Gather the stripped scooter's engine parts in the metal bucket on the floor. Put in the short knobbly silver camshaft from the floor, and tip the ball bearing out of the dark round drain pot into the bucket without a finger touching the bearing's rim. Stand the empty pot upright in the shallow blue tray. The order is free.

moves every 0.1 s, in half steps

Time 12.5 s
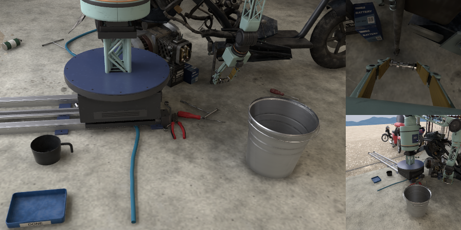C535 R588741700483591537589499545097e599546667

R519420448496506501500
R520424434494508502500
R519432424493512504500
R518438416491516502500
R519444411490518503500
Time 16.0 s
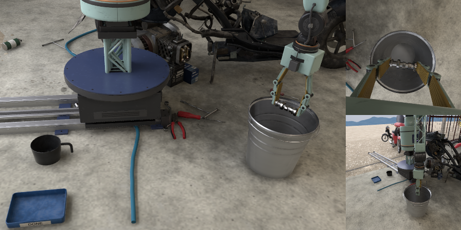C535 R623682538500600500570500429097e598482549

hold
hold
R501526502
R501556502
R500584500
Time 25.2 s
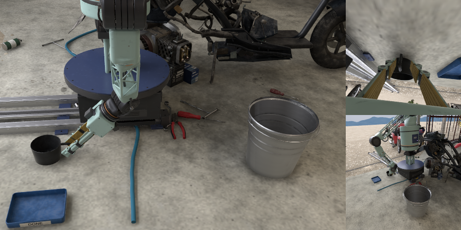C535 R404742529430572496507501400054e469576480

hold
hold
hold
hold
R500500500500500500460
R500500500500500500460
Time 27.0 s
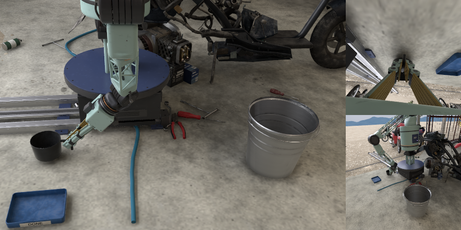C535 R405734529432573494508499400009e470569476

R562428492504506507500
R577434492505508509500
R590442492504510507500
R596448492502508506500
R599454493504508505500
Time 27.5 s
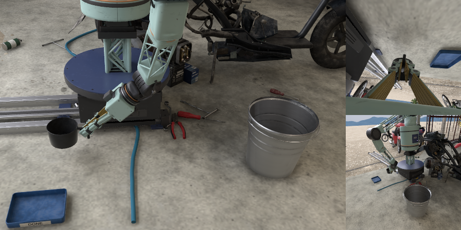C535 R426716527429570499502501400009e505552477

R599458493503508503500
R601458493501508502500
R601460496501508502500
R602460497501508502500
R602460497500508500500
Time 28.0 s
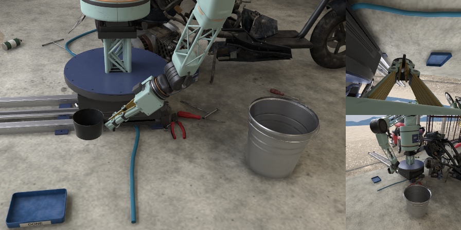C535 R453705526427568504496501400009e537536488

R601462498499508498500
R601462498500508500500
R602462500500508500500
R603462501500508497500
R603462501500508497500
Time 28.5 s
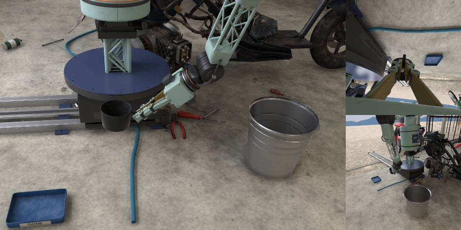C535 R480694526428569506490499401009e559520500

R603462501499508498500
R602462503499508498500
R602462503500508497500
R605464503500508497500
R605462503500508497500
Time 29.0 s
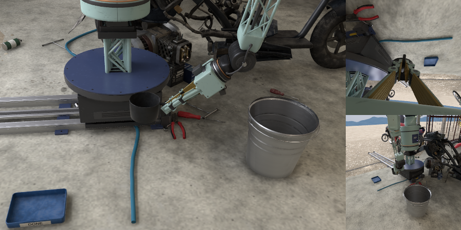C535 R507683527430571509484497401009e574506513

R603462504499508496500
R603462504500508494500
R605464503500508494500
R605464503500510494500
R603464504499510490500
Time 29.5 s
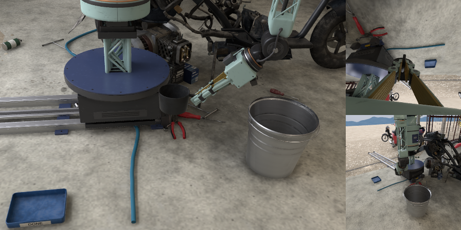C535 R535673528434574513477496403009e583492523

R605462506499508490500
R608464503498508488500
R608466503498508486500
R606466502496510483500
R606466502496510480500
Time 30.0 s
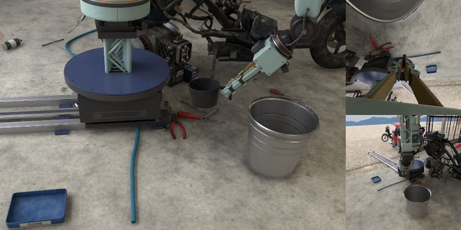C535 R562663529444582514470496405009e587479531

R608466500496510480500
R607468499495510478500
R609472499493510477500
R609474499492510475500
R612478499491508474500
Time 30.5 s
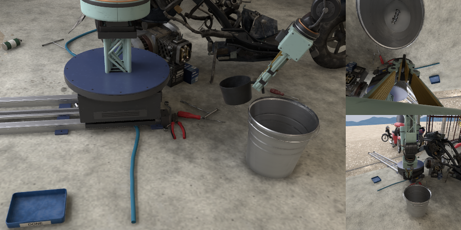C535 R587655529460591513462497408009e589465538

R612486497490508472500
R614492498491510471500
R612502497491510471500
R602508497491508474500
R590512497492508475500
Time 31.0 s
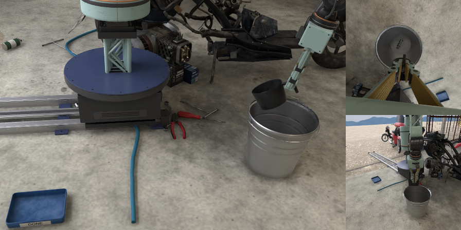C535 R619654529485599506453498412009e592461545

R574510498493506480500
R556508498494504484500
R531504500
hold
hold
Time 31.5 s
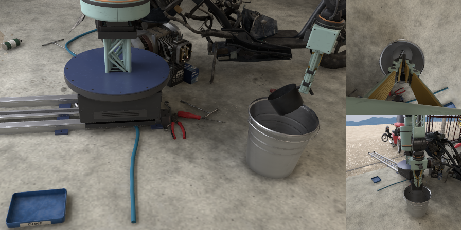C535 R630656529497600502450500413009e594462547

hold
hold
hold
R503500500
hold
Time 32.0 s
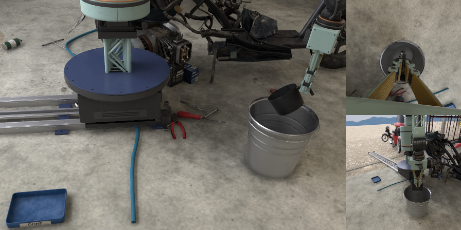C535 R631656529497600502450500413009e594462547

hold
R500498500
hold
R498500501500500500500
R493508504495500491500
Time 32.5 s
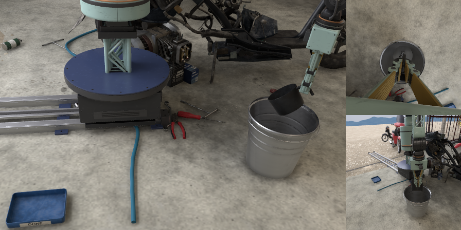C535 R631656529498600501450500413009e594462547

R486516509492500481500
R479522512486500475500
R475526514484500472500
R475528516484500472500
R473528515484500472500
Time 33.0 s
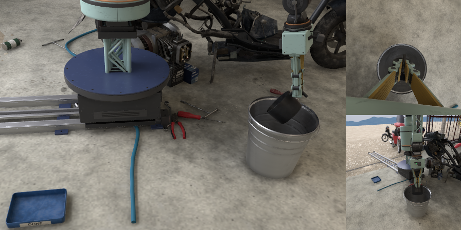C535 R625663532525596487450501413009e594463548

R475530516482500473500
R475532516481500471500
R472534516483500470500
R472534516481500469500
R475534516481500469500
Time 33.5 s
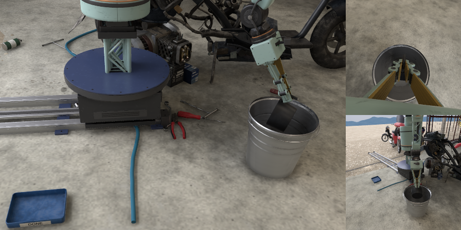C535 R617671536550582471451500413009e598484549

R475536516481500469500
R475534516482500466500
R475534516482500466500
R476536515480500467500
R478534514480500467500
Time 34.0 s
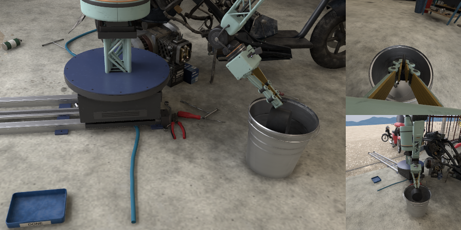C535 R611680540571558460451500413009e597520552

R478532514482500466500
R479528512483500467500
R482524513485500473500
R485518510488500479500
R492512506491500486500
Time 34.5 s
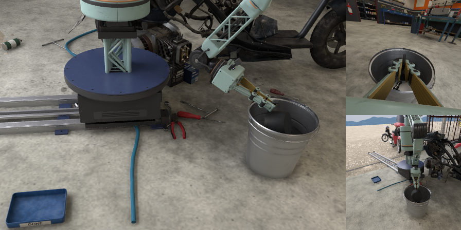C535 R606686543582534454451500413009e590553558

R497506503
hold
hold
hold
R509492495506502510500
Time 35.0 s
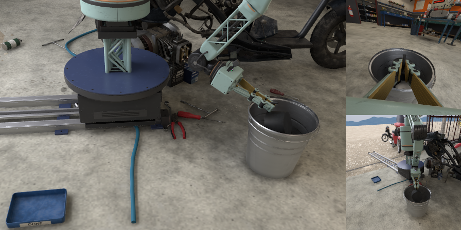C535 R606687543582533453451500413009e590556559

R516484491513502518500
R521476488518500527500
R522470486519500531500
R524466485518498534500
R523464483518498534500
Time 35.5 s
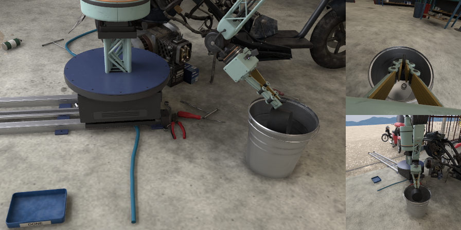C535 R612679539570559460450500413009e597527553

R521462482520498533500
R520458480520498533500
R519456479518498534500
R517454480518498534500
R515452477520496536500
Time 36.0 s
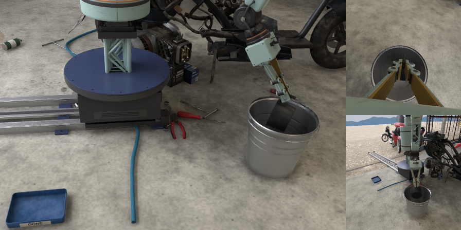C535 R617669534550582472452500412009e597488547

R512448474520496536500
R506448474520496536500
R502448472520496536500
R497448469518496537500
R489452465518494537500
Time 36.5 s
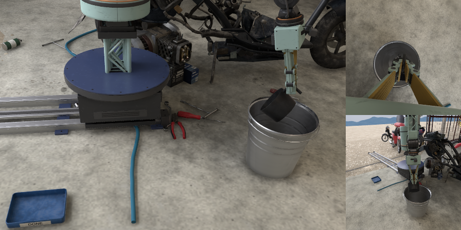C535 R617655527521597489455500410009e590457542

R482458463515494537500
R471466456514494538500
R460476456515494540500
R447494443515494542500
R428518440513490544500
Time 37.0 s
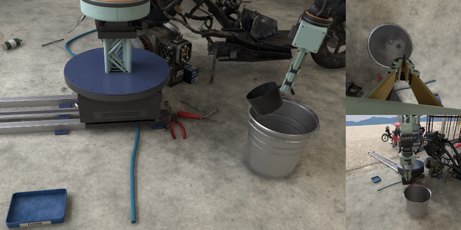C535 R606649515484599505462499408009e584454534

R413542435512488542500
R402558434509488542500
R394566437507488539500
R391568443503486534500
R391568446502484530500
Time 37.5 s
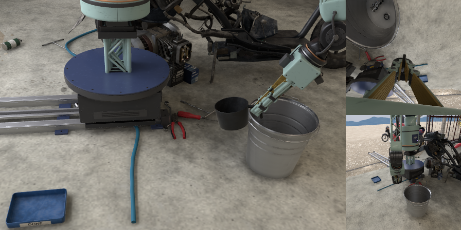C535 R579665498451586512472498404009e580483521

R389568450500484528500
R385566454501484526500
R383564458500484521500
R383562460498484520500
R380560463500482518500
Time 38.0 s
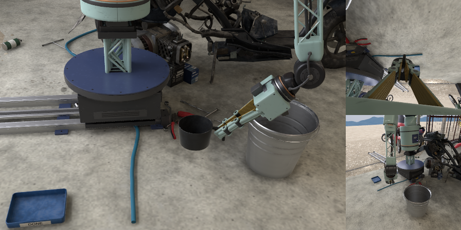C535 R551680487435575508484497401009e572508511

R377558466500480516500
R376554468498480513500
R376552471499482511500
R375548473499482511500
R373548474499480508500
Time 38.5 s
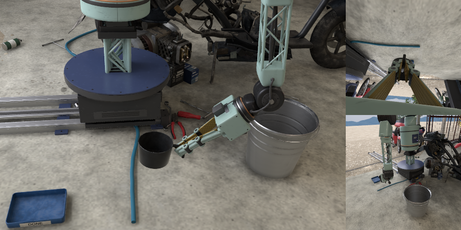C535 R514695477426567497501497400009e560523501

R373546477500480506500
R371544481501480504500
R371540481501480504500
R370540482500480503500
R370538482501480502500
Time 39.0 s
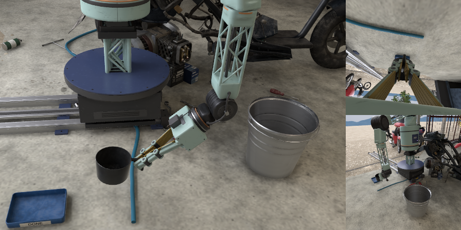C535 R479706471425565486518499402009e541533489

R369536485503480500500
R368534486502480499500
R368534489500480497500
R367534492503480497500
R371532494503482497500
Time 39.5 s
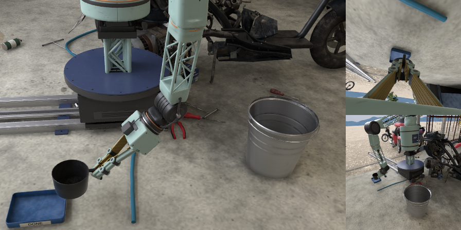C535 R443715467431568475536502407009e510540475

R379528493502482496500
R388526495500484494500
R404522498500486494500
R421518499500488497500
R439514502499490498500
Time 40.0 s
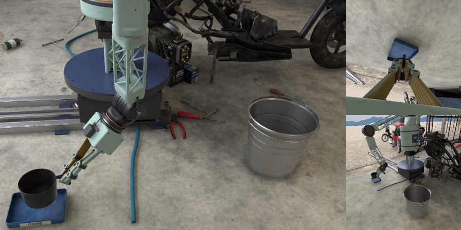C535 R418721466438572468547501412009e475545467

R457510502499494498500
hold
hold
hold
R485516504
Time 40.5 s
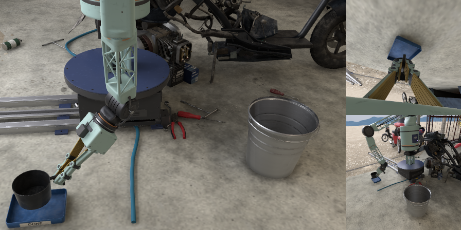C535 R413722466439572466549500413009e467547466

R472534508500498500500
R467550510
R472556508
R480556507
R490548503
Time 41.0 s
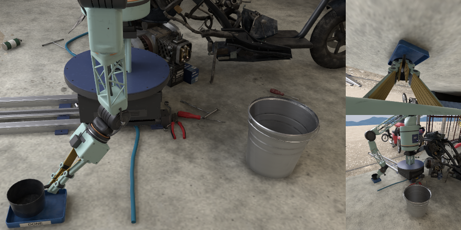C535 R406735467439572466550501413009e458559471

R497536503
R500524500
R501514502
R500504500
hold
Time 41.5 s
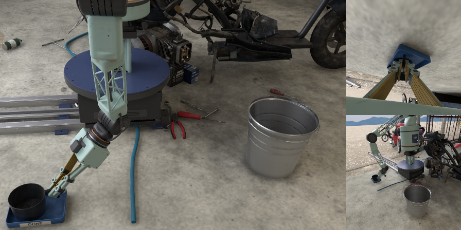C535 R405741468439571465550500413009e458565473

hold
hold
R500500500500500500531
hold
hold
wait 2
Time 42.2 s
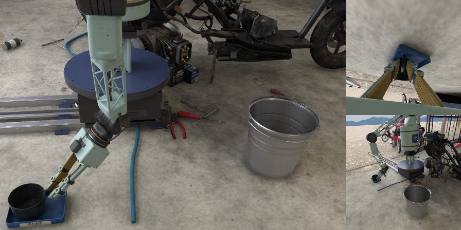C535 R405741468440572465550500413035e457565473

hold
R501498502
R511486507
R522470510
R530452517
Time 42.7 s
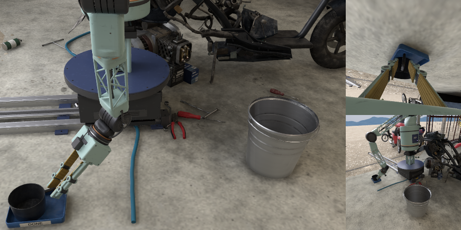C535 R408737469440572465550500414040e460562472

R534440521
R535426520
R535418520
R531416518
R526420515
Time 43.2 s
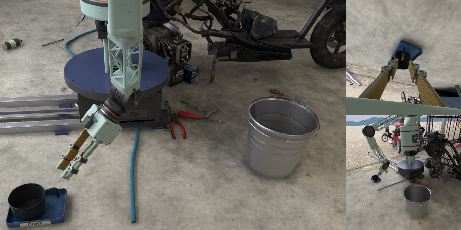C535 R417719474441572464551499414040e473545466

R518432511
R512446508
R507468505
hold
hold
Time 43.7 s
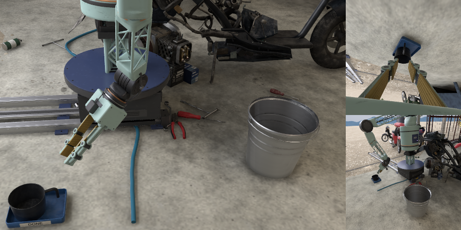C535 R421705476440572465550500414040e478534464

hold
hold
hold
hold
hold
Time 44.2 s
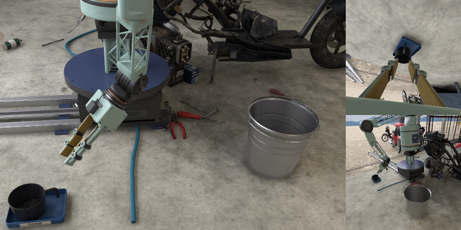C535 R420705476440572465550500413040e479534464

hold
hold
hold
hold
hold
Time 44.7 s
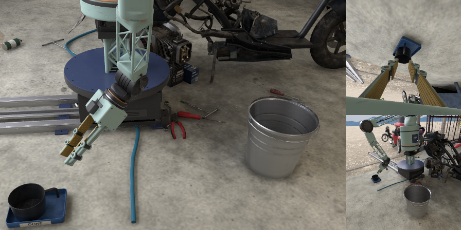C535 R420705476440572465550500413040e479534464

done
